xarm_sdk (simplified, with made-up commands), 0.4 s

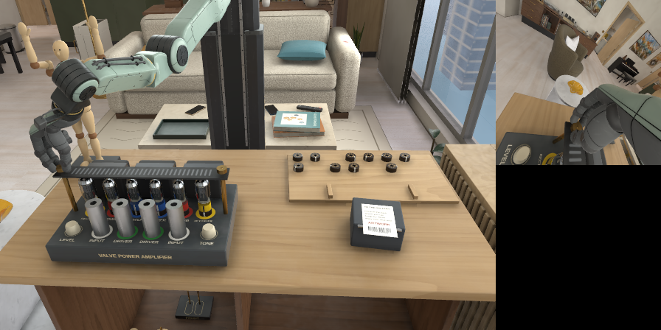R 734 -352 208, 1 -1 -100, -42 -91 0, 13, tips 16 40 148, 32 69 149, 9 74 150, -14 52 68. Base. Camera 1511 185 703, -84 -7 -53, -6 100 -4
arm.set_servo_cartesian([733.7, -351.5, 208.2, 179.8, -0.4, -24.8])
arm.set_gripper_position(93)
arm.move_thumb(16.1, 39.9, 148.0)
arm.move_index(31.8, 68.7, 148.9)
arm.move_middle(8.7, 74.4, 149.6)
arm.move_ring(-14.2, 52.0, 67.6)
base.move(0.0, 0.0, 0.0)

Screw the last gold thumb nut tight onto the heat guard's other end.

arm.set_servo_cartesian([730.4, -351.5, 209.7, 180.2, 0.1, -19.2])
arm.set_gripper_position(110)
arm.move_thumb(15.4, 38.4, 147.5)
arm.move_index(32.1, 70.0, 149.1)
arm.move_middle(9.2, 75.6, 149.7)
arm.move_ring(-14.3, 52.1, 67.6)
